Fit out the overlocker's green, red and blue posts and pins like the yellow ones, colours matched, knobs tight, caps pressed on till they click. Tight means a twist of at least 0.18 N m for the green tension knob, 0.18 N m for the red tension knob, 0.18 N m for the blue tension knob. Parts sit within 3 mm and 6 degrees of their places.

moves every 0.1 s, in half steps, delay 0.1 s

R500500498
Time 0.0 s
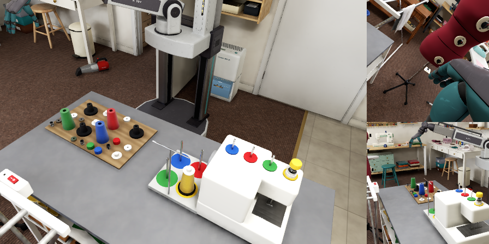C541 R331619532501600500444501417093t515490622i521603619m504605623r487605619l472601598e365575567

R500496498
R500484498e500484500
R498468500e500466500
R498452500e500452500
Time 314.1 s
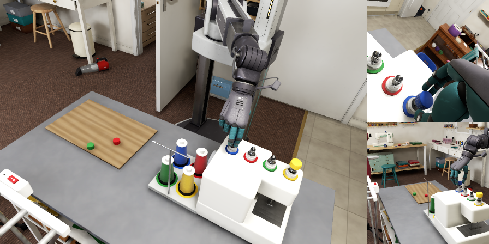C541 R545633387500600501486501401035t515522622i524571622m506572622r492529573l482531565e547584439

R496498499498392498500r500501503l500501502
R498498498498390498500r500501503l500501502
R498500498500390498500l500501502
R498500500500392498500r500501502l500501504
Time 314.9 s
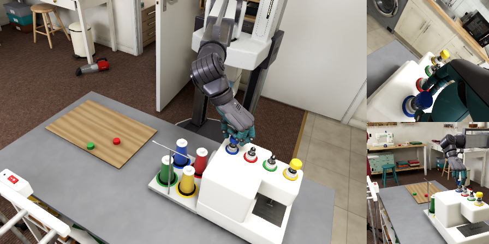C541 R545633387500600499592500461035t515522622i524572622m506572623r492531578l482532570e524584419

hold
hold
Rt500503500i500499500m500497500
Rt500504500i500498500m500496500
Rt500504500m500496500
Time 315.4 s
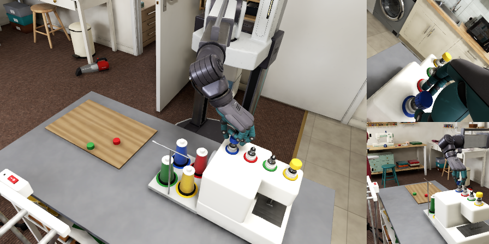C541 R545633387500600500592500462031t515524622i524571622m506570622r492531578l482532570e523584418

Rt500504500m500496500
Rt500503500i500499500m500496500
Rt500503500m500496500
Rt500498500m500496500
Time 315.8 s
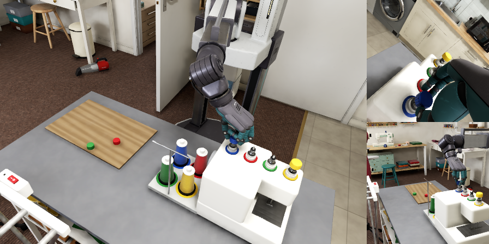C541 R545633387500600500592500462026t515527622i523570622m506566623r492531578l482532570e523584418

Rt500498500i500499500m500501500
hold
Ri500498501
hold
Ri500497500
Ri500494500
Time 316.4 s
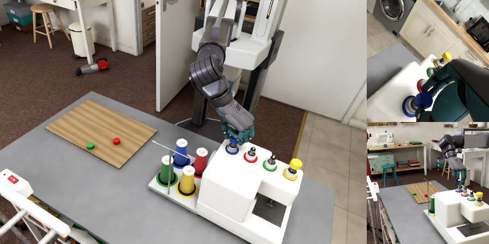C541 R545633387500600500592500462027t515525622i523568623m506567623r492531578l482532570e523584418

Ri500493499
Rt500503500i500498500m500499500
Rt501508498i499496499m500496499r500499497l501500498
Rt501512497i499494499m500494498r500499496l501499496
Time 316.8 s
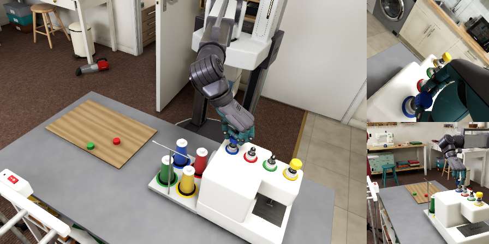C541 R546633387500600500592500461025t515526622i524566623m506566623r492531578l482532570e523584418

Rt501509497m500496498r500499496l502499496
R498500500500514500500t501506499i499495499m500497499r500499496l502499496
R498500500500538500500r500499496l502500496
R498498500500566500500r500499496l501499496
